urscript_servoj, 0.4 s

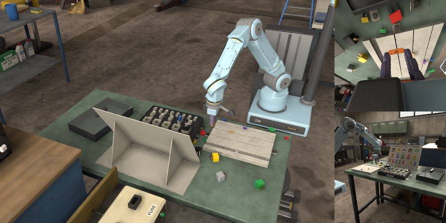R joints 41 34 24 97 -33 63 63, 535 -216 99, -1 1 -100, -100 1 1, 28. Torso joints 490. Base. Camera 1688 81 941, -76 -34 -56, -41 91 -1
servoj([0.7166, 0.5879, 0.4205, 1.6868, -0.5730, 1.0950, 1.0909])
rq_move(156)
set_torso([0.490])
set_base([0.000, 0.000, 0.0000])

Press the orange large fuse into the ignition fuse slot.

servoj([0.6249, 0.5718, 0.2362, 1.7003, -0.8253, 0.9805, 1.2589])
rq_move(255)
set_torso([0.488])
set_base([0.000, 0.000, 0.0001])
